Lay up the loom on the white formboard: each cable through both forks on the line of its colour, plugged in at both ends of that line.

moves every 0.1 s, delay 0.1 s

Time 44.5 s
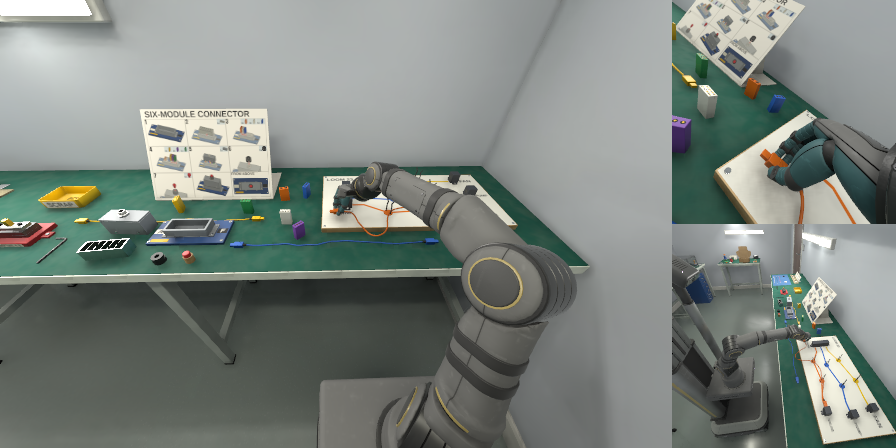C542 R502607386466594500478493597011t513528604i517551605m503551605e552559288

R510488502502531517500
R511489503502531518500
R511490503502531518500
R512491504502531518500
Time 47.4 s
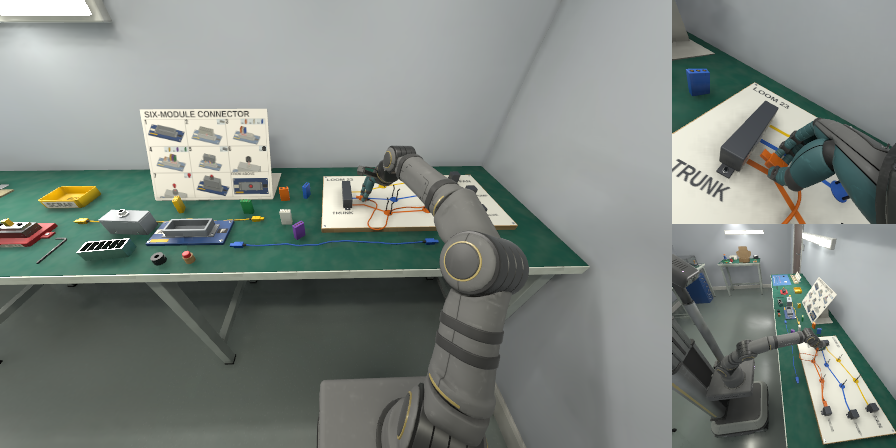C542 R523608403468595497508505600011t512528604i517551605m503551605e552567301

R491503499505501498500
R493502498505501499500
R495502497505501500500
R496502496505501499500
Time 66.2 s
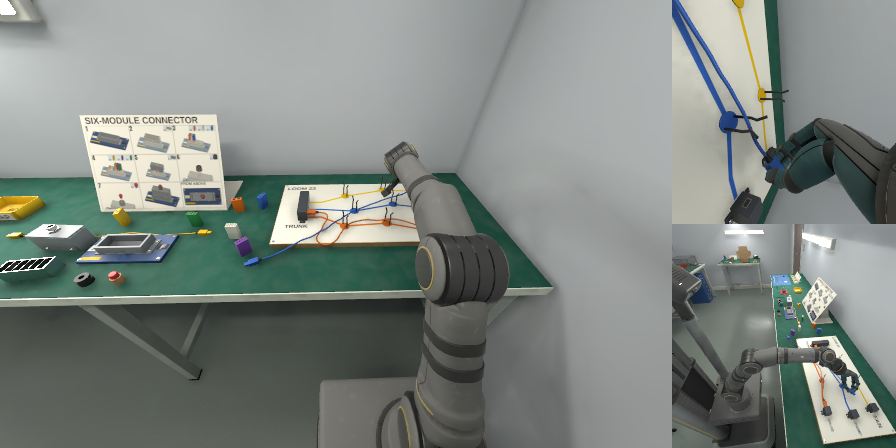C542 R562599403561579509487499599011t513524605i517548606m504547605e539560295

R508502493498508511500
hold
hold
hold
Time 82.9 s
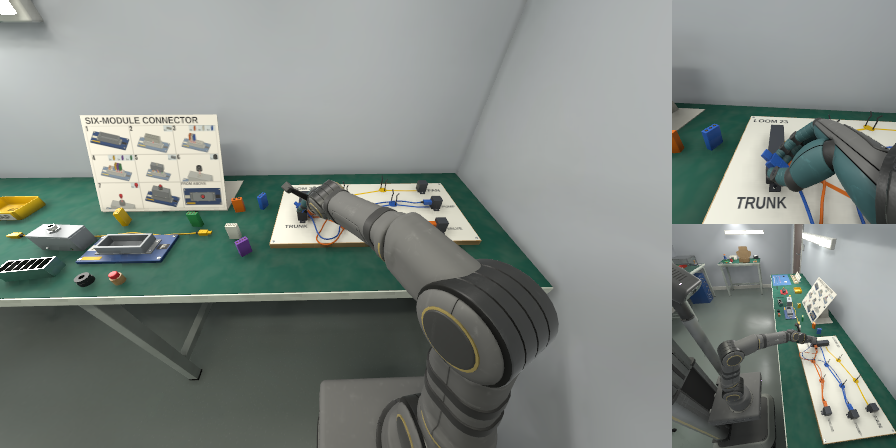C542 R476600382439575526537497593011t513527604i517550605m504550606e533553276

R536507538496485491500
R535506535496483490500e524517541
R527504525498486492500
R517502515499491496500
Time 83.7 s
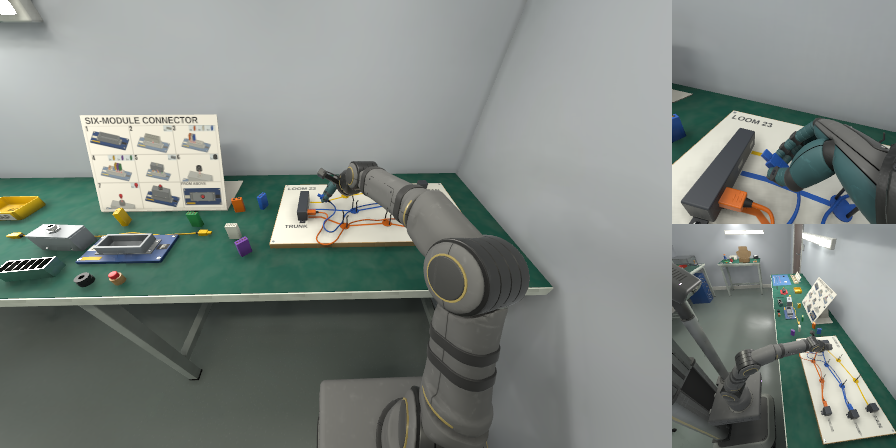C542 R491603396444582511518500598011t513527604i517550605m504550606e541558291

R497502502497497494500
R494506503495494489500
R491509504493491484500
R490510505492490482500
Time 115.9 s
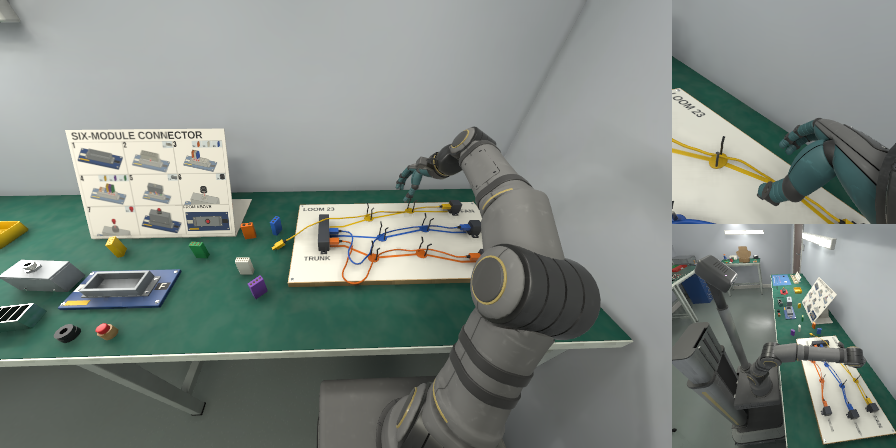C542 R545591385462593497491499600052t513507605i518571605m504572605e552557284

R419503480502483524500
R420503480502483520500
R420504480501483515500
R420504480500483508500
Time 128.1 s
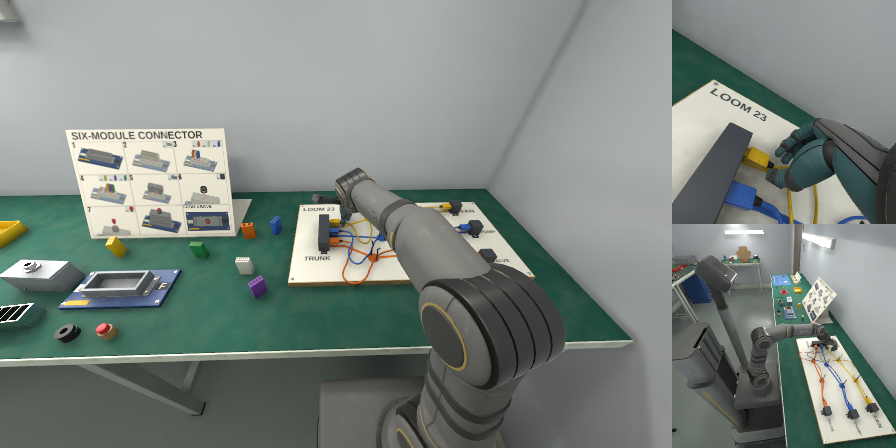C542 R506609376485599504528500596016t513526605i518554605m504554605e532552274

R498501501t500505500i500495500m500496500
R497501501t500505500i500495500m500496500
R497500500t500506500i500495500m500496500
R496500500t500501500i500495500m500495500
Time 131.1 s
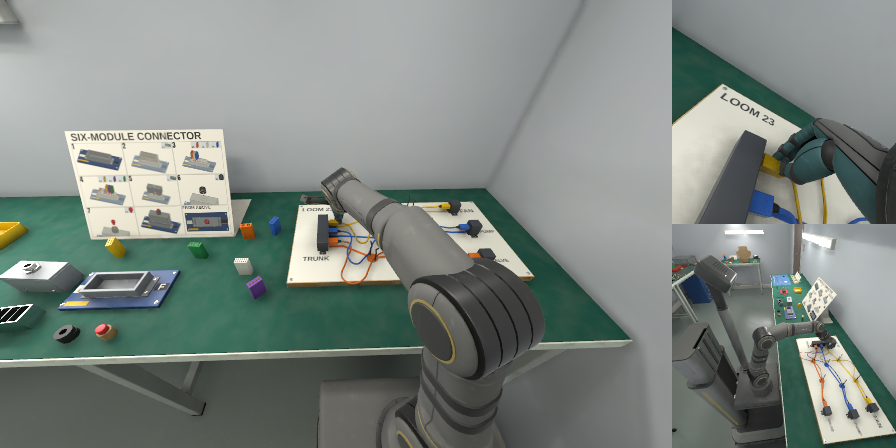C542 R500610376487599504529500596000t502539602i517548606m505547606e529553276

R483500498
hold
hold
hold
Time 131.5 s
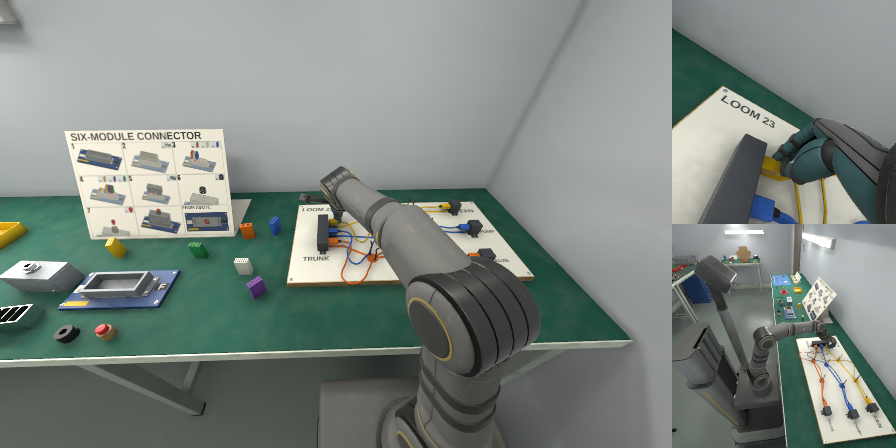C542 R500609377487599504529500596000t502539601i517547606m505547606e529553276

R484501494
R484501492
R483501493
R483502495
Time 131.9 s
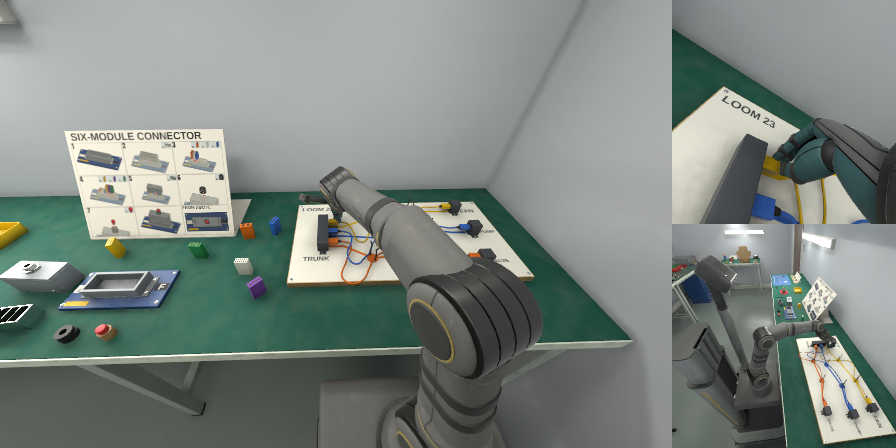C542 R499609376487599505529499596000t502540601i517548606m505548607e529553276

R483502497
hold
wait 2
R489502498t513520491i499479491m499487494
R494501499t511505500i500493498m499499499
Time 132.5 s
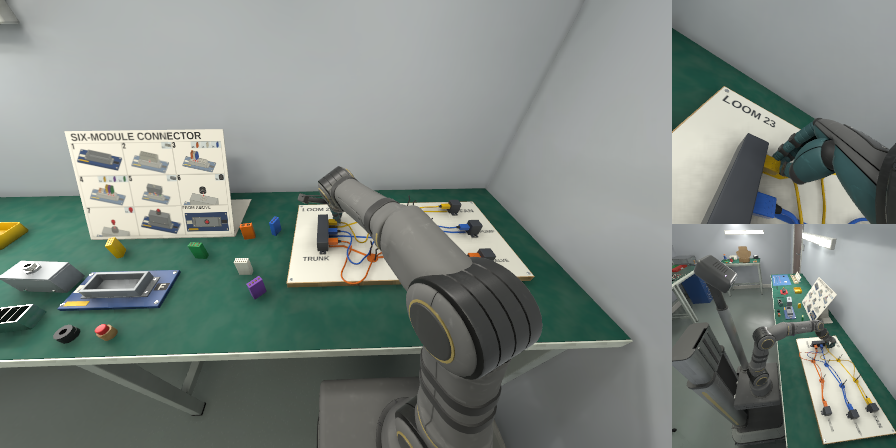C542 R499609376488599504529499596000t502539601i517548606m505548607e529553276

R501501500t507475506i501520502m499524502
R506498500t510453503i501537499m500535500
R507483501t512447500i500539496m500537498
R507466500500499501500t514452495i500523496m501522497
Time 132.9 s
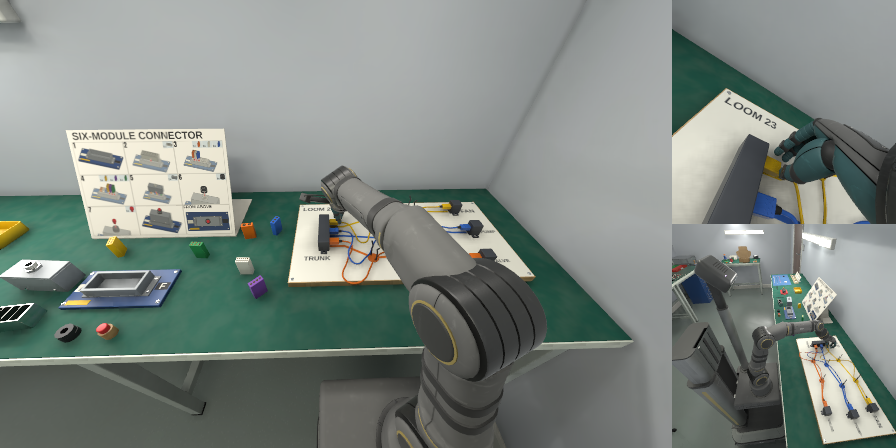C542 R500608376486599504528500596027t500527605i518566608m503568609e530553276

R515451499501498504500t507469493
R525446497502496507500t503481494
R540454499504493511500t499500500
R553462499505490514500t498506502
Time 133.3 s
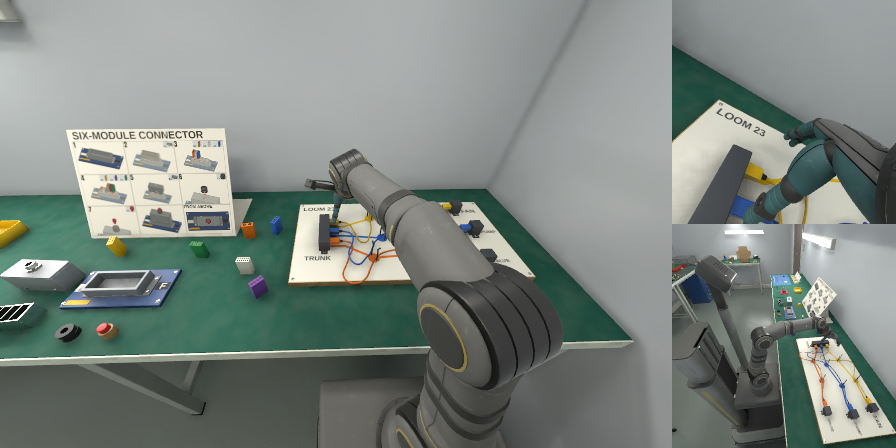C542 R503599376484599505526500596081t515484601i518589604m503589606e533552274

R561471498506488517500
R566475498506487518500
R568477498507487518500
R568477499507487519500
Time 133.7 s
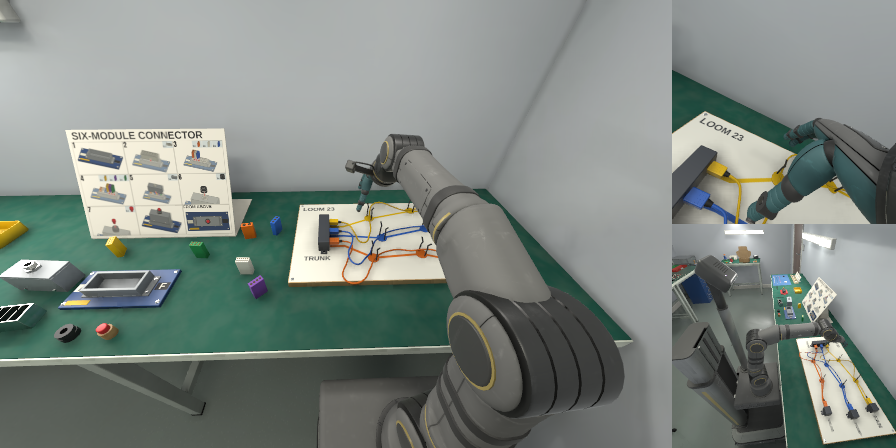C542 R517588375470595506517499599081t513488603i518589604m503589606e537551268

R568477499508486519500
R564478499508487518500
R548483499507490513500
hold
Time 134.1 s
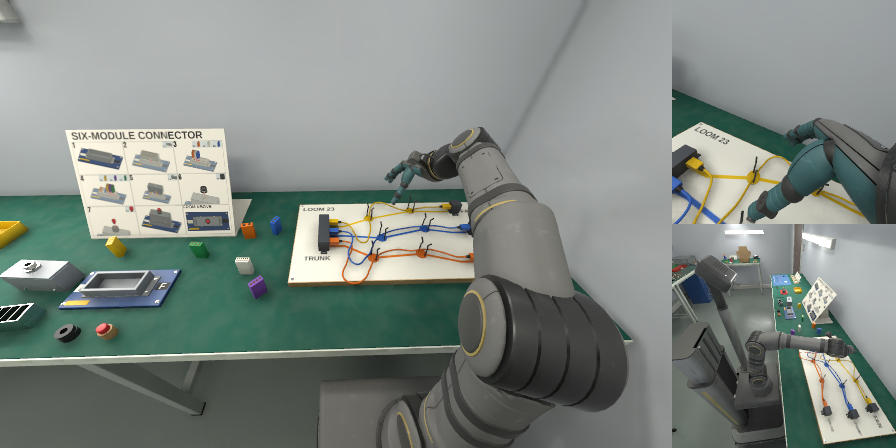C542 R538581375450586507503494600081t513489603i518589604m503589606e540552271

R512495500
hold
R502499501500499501500
R501500501
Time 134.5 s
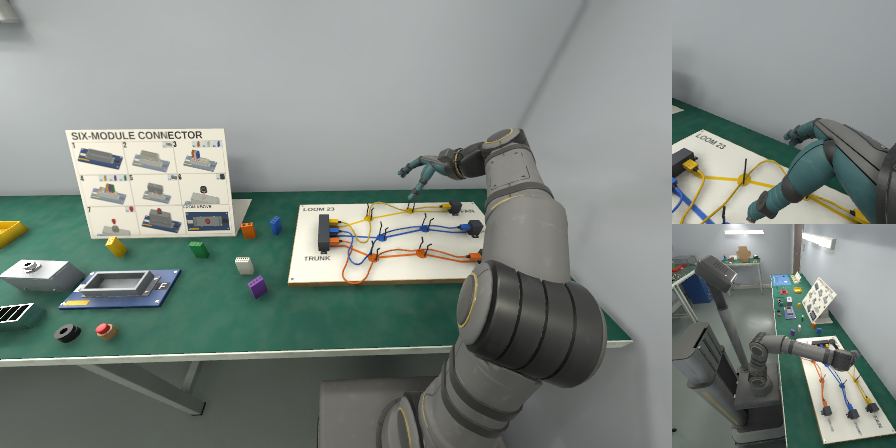C542 R545578374444582508498490599081t513489603i518589604m503589606e541552275

hold
hold
hold
hold
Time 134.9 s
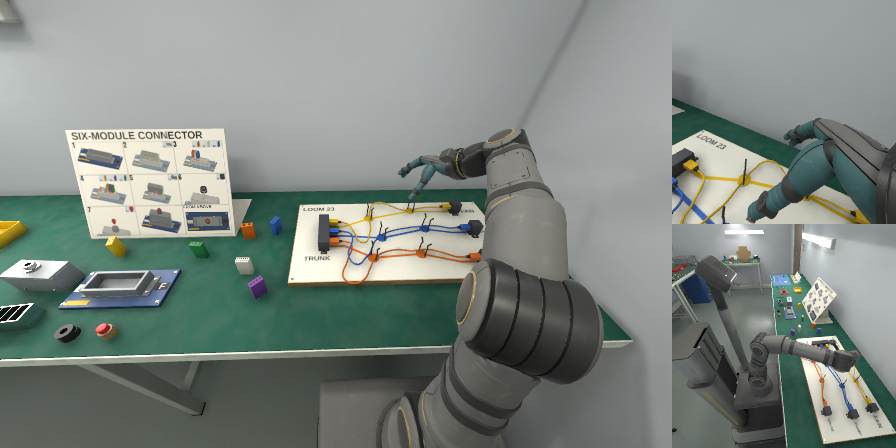C542 R545578374443582507498490599081t513489603i518589604m503589606e541552275

hold
hold
hold
hold
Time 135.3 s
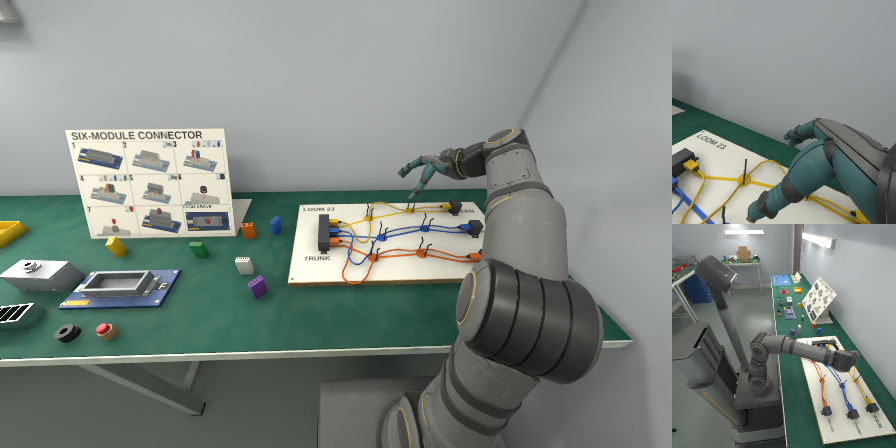C542 R545578374443582507498490599081t513489603i518589604m503589606e541552275

hold
hold
hold
hold
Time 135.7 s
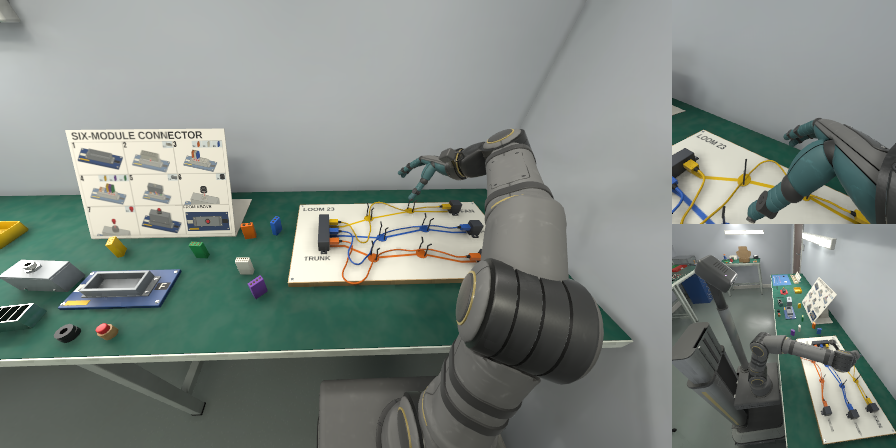C542 R545578374443582507498490599081t513489603i518589604m503589606e541552275

done
